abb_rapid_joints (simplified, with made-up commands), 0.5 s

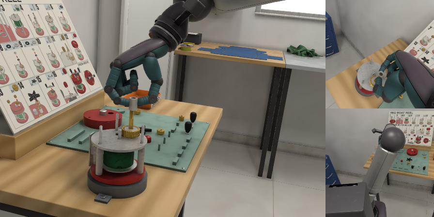R joints 65 31 58 91 4 41 -21, 576 -89 136, -4 30 -95, 99 12 0, 3, tips 18 33 106, 18 58 108, 6 45 63, -10 43 56, -22 42 51. Torso joints 521. Base. Camera 588 554 339, -10 -95 -29, -99 8 8
MoveAbsJ [65.1,31.2,58.2,91.0,3.5,41.4,-21.2], v10, fine, tool0;
g_MoveTo 3.0;
Set_thumb [18.2,33.3,106.0];
Set_index [18.3,58.2,107.7];
Set_middle [6.4,44.5,63.1];
Set_ring [-10.1,43.4,55.6];
Set_little [-22.0,41.9,50.5];
Set_torso [520.7];
Set_base [0.0,0.0,0.0];

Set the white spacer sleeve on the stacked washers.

MoveAbsJ [64.7,31.3,58.0,90.9,3.4,41.4,-21.0], v10, fine, tool0;
g_MoveTo 0.0;
Set_thumb [17.6,37.8,103.9];
Set_index [19.3,52.0,104.8];
Set_middle [6.4,44.6,63.0];
Set_ring [-10.2,43.7,55.4];
Set_little [-21.6,41.9,50.5];
Set_base [0.0,0.1,0.0];
